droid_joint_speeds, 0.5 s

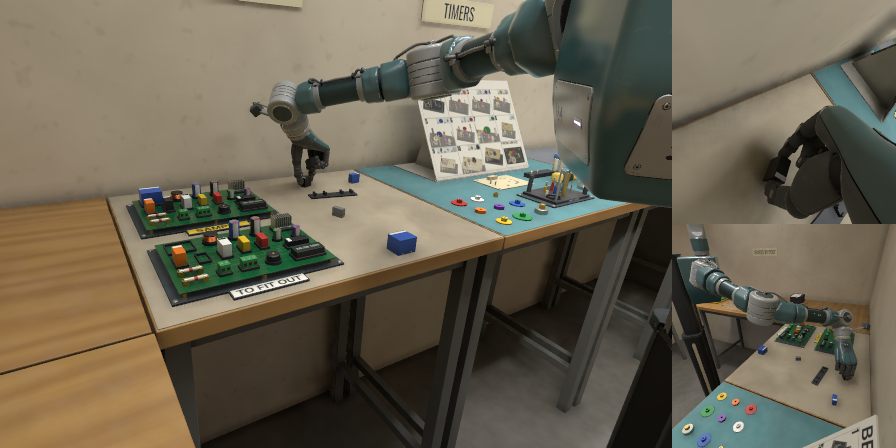R joints 67 55 -79 56 48 -89 112, 552 -556 872, -1 0 -100, -28 -96 0, 15, tips 15 25 124, 15 67 125, 6 44 74, -10 40 66, -21 39 60. Torso joints 731. Base. Camera 204 438 1178, 24 -90 -38, -96 -27 5

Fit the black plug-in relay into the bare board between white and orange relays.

[0.00, 0.00, 0.00, 0.00, 0.00, 0.00, 0.00, 1.00, 0.002, 0.025, -0.005, 0.005, -0.022, -0.007, 0.000, 0.000, -0.004, 0.000, 0.000, -0.004, -0.001, 0.000, -0.006, 0.000, 0.000, 0.000, 0.000]
